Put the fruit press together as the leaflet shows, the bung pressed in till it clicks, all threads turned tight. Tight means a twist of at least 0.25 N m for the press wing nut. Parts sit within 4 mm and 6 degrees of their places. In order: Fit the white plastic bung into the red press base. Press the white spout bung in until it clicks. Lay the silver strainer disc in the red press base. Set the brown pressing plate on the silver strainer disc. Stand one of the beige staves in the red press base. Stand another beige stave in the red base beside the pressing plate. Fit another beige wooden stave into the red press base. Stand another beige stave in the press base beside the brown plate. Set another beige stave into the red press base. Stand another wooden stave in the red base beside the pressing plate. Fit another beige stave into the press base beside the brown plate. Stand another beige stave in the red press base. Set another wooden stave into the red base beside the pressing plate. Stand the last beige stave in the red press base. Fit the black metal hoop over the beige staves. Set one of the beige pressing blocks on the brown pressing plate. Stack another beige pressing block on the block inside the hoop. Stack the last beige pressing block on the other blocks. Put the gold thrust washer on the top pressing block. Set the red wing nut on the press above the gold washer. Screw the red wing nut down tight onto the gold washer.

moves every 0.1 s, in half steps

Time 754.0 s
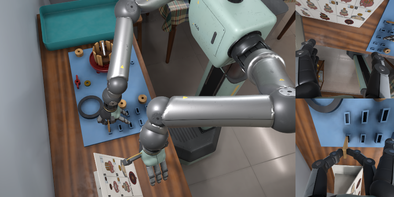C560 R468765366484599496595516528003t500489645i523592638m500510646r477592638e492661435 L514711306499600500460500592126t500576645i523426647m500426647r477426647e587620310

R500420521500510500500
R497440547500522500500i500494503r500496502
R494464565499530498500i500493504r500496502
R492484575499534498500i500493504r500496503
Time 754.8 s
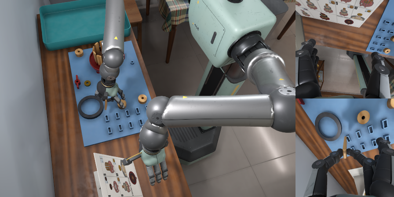C560 R465751391484599503598516486003t500489645i523579645m500510646r477583643e481651456 L514711306499600500460500592126t500576645i523426647m500426647r477426647e587620310

R493496579500536500500e484488550
R493496577500538500500i500499500r500498501e490480545
R493498577500538500500e491484547
R493498577500536500500r500497501
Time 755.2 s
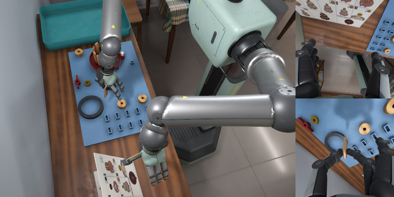C560 R463751407485599507590516460003t500489645i523577645m500510646r477583643e478647468 L514711306499600500460500592126t500576645i523426647m500426647r477426647e587620310

R493498577501536498500
R493496577501536498500e491500556
R493496577500538500500r500497501e497486549
R494496575500536500500e501480550
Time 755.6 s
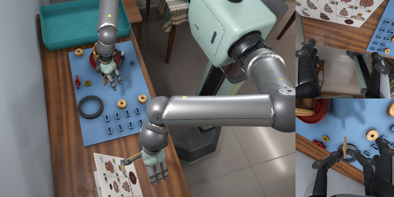C560 R462750423488599510575516436003t500489645i523577645m500510646r477580644e476646481 L514711306499600500460500592126t500576645i523426647m500426647r477426647e587620310

R496498576500536500500e500492554
R493498579500538500500e499502562
R493496577501536498500e500506558
R493496577501536498500e503508557
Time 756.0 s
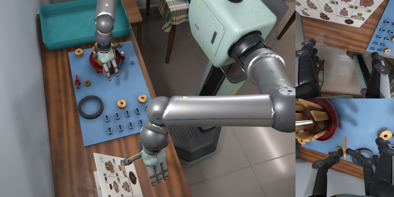C560 R460750440492599513555515418003t500489645i523577645m500510646r477578645e476645495 L514711306499600500460500592126t500576645i523426647m500426647r477426647e587620310

R493496577500536500500e506504560
R493498577502538501500
R494506567502532501500
R497522549500524500500
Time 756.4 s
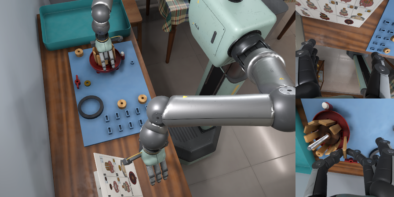C560 R458750455495599515532516407003t500489645i523577645m500510646r477578645e478646508 L514711306499600500460500592126t500576645i523426647m500426647r477426647e587620310

R498524529500514500500
R499512512
R501500502
hold
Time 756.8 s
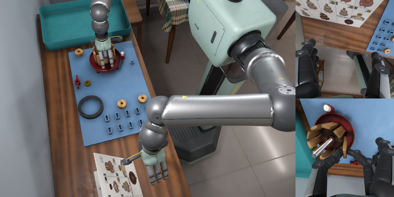C560 R458754459496599515526516405003t500489645i523577645m500510646r477578645e478648510 L514711306499600500460500592126t500576645i523426647m500426647r477426647e587620310

hold
hold
R501514502
R503526505500502500500
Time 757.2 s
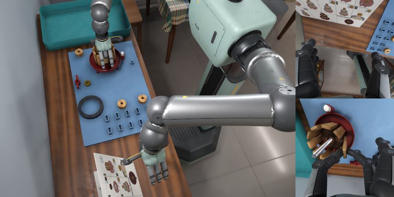C560 R458755459496599515526516405003t500489645i523577645m500510646r477578645e478649510 L514711306499600500460500592126t500576645i523426647m500426647r477426647e587620310

R503526505
R501516504
R501512502
R501510502
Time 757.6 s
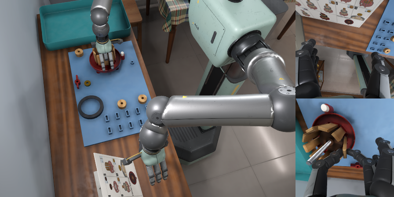C560 R458759460496599516525516405003t500489645i523577645m500510646r477578645e477652510 L514711306499600500460500592126t500576645i523426647m500426647r477426647e587620310

R501506504
R499502510
R498502514
R501506513
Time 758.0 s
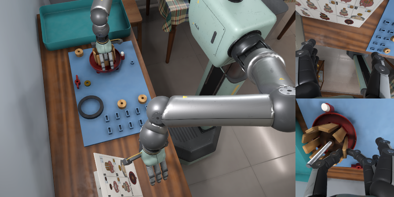C560 R457761461496599516525516405003t500489645i523577645m500510646r477578645e477652511 L514711306499600500460500592126t500576645i523426647m500426647r477426647e587620310

R502514509
R501520504
R501514502
R502504501e498498491
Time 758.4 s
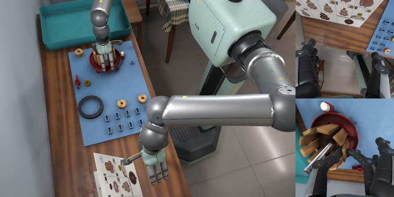C560 R457764462496599516525516405004t500489645i523577645m500510646r477578645e477654511 L514711306499600500460500592126t500576645i523426647m500426647r477426647e587620310

hold
hold
Rt500506497m500490496
Rt500502499m500497499
Rt500499500m500501500
